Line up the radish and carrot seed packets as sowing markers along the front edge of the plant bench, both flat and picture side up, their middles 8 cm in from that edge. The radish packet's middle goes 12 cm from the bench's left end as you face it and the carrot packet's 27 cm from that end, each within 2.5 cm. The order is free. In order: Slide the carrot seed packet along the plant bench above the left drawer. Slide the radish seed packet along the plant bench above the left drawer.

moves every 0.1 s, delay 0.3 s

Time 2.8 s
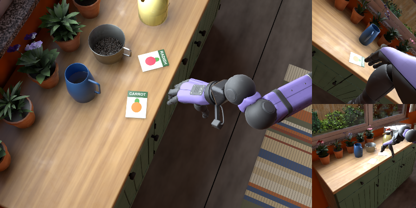C568 R528767355499600500408499540093t515490622i521603619m504605623r487605619l472601598e621730363

hold
Rt507504501i500503499m500501500
Rt534523501i501509496m500510498r500504498
Rt556553489i503523487m500522492r498514493l497504497
Rt551578469i505529479m500531485r497523486l494509493
Rt515587455i504526478m501534477r496529478l491515487
Rt488564462r497520483l492515485
Rt478535479i501506493
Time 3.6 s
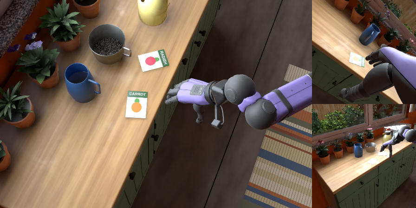C568 R528767355499600500408499540082t561523619i523620611m504621618r486614615l470604597e621730363

Rt486512494m500504496r499505494
Rt493504499i500501498
Rt495502500i500500499l499500500 B505500502
B517500506
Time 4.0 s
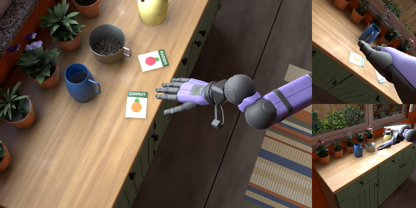C568 R528767355499600500408499540029t561600576i526640593m505649598r483639596l461620582e621730363

Rm500501499 B533500511
Rt500501499 B547500515
Ri500500501 B555499518
B556498518
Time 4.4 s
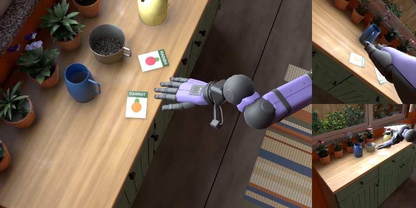C568 R525767355499600500408499539027t555603575i526640592m505650597r483641593l460620581e616731365

B551498517
B540498513
Ri500500499 B524499508
hold
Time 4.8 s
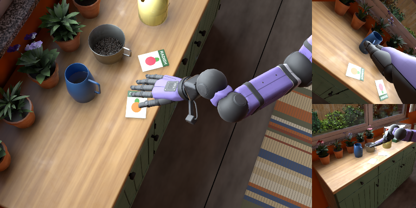C568 R506767358499600500406499534027t556604574i526640593m505651596r483641593l460620581e596731372

hold
hold
hold
Ri500500501
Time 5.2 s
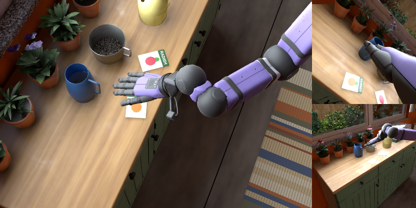C568 R498767359499600499405499532027t556604574i526640592m505651596r483641593l460620581e590730374

hold
hold
R500501500
R500505500e500505500
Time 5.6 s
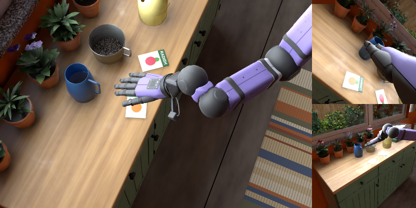C568 R499767359499600499405499532027t556604574i526640592m505651596r483641593l460620581e591731374

R500513500i500500499e500513500
R500520500e500520500
R500525500e502523501
R500527500e503523502
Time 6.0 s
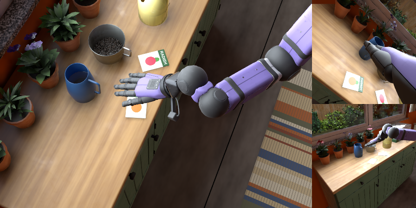C568 R499769359499600500405499532027t556604574i526640593m505651596r483641593l460620581e591733374

R501524500e502522501
R500521500e500521500
R499520500i500500501e500521500
R500520500e500521500
